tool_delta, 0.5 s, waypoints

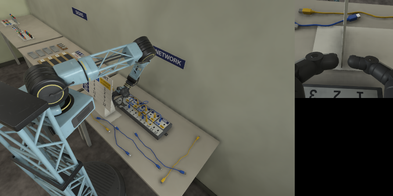R -213 982 935, -52 64 -56, -73 -1 68, 14, tips 0 -21 157, 30 120 161, 0 16 159, -30 122 159. Base. Camera 1050, 4 69 73, 100 -6 0

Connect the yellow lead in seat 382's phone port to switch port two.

R501498526501500500503t500500500i500505495m500502501r500502498 B500500500
